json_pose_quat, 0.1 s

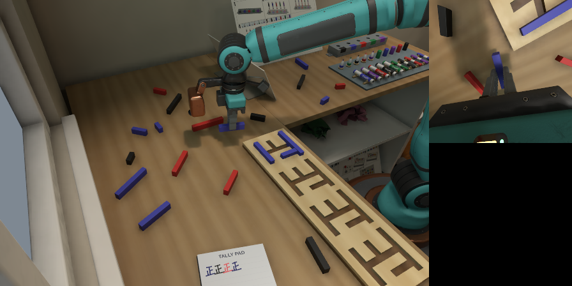R 560 398 66, 0 0 -100, -79 61 0, 13. Base. Camera 92 987 644, 51 -56 -66, -74 -67 -1
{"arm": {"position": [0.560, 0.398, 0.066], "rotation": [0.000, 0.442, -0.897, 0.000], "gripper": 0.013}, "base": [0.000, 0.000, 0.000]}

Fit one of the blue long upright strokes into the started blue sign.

{"arm": {"position": [0.498, 0.377, 0.079], "rotation": [0.001, 0.497, -0.868, 0.000], "gripper": 0.000}}
